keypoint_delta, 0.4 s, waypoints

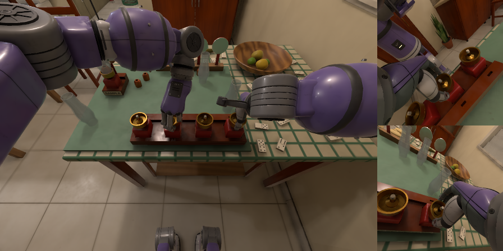R 165 366 276, 0 100 0, 34 0 94, 45, tips 14 15 124, 23 76 126, 6 75 125, -11 43 56. L -50 366 274, 0 100 0, 30 0 95, 44, tips 18 -17 124, 23 -78 125, 6 -73 125, -10 -43 56. Base. Head 0 56. Camera 483, 0 82 57, 100 0 0

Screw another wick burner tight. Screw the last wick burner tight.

R499493501497499494502500502t500498500i500503500m500503500r500500500 L499488500501499505497499497t500503500i500498500m500497500r500500500 B500500500 E500499
